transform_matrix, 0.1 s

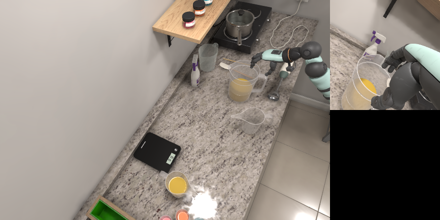R 516 -35 260, 24 4 -97, 96 -13 23, 64, tips 15 8 124, 24 87 126, 5 86 125, -14 86 122, -36 86 109. Base. Camera 437 809 1126, 37 -41 -83, -85 -51 -13
matrix: 0.115 0.964 0.240 0.516 0.991 -0.127 0.038 -0.035 0.067 0.234 -0.970 0.260; gripper: 0.064; thumb: 0.015 0.008 0.124; index: 0.024 0.087 0.126; middle: 0.005 0.086 0.125; ring: -0.014 0.086 0.122; little: -0.036 0.086 0.109
base: 0.000 0.000 0.000

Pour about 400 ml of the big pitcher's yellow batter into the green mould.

matrix: 0.171 0.937 0.305 0.545 0.983 -0.182 0.009 -0.046 0.064 0.298 -0.952 0.260; gripper: 0.053; thumb: 0.015 0.020 0.124; index: 0.024 0.081 0.126; middle: 0.005 0.083 0.125; ring: -0.014 0.083 0.122; little: -0.035 0.084 0.110
